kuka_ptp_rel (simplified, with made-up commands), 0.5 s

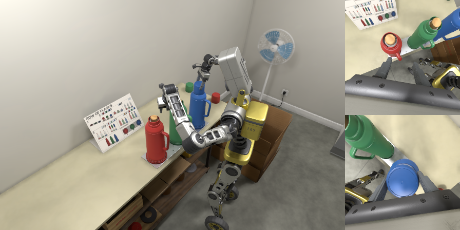R joints 114 69 -88 121 -73 91 15, 379 -243 1175, 21 18 -96, 63 -77 0, 76. L joints 140 63 -105 104 -58 88 -6, 406 244 1279, 26 -32 -91, -77 -64 0, 55. Torso joints 482. Base. Camera -70 1161 2106, 33 -69 -64, -90 -43 0

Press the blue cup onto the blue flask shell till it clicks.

R: PTP_REL {A1 0.44, A2 -0.40, A3 0.46, A4 -0.39, A5 0.55, A6 0.67, A7 0.23}
R: GRIP(66.8)
L: PTP_REL {A1 0.04, A2 0.12, A3 0.00, A4 0.11, A5 -0.01, A6 0.02, A7 0.00}
